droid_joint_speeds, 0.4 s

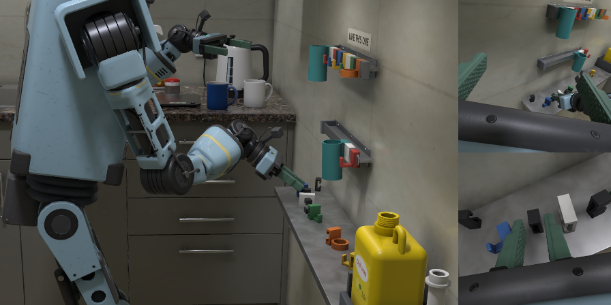R joints 30 -4 -41 84 -42 -80 -111, 526 -83 46, 73 -37 -58, -45 -89 0, 24. L joints 21 39 13 121 -82 58 -40, 456 264 370, 59 -80 -7, -80 -59 -9, 110. Torso joints 503. Base. Camera -166 -1626 572, 30 92 -25, 95 -30 2

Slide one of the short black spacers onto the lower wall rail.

[0.05, 0.00, 0.03, -0.16, 0.01, 0.09, 0.06, 0.78, 0.00, 0.00, 0.00, 0.00, 0.00, 0.00, 0.00, 0.00, 0.000, 0.000, 0.000, 0.000]
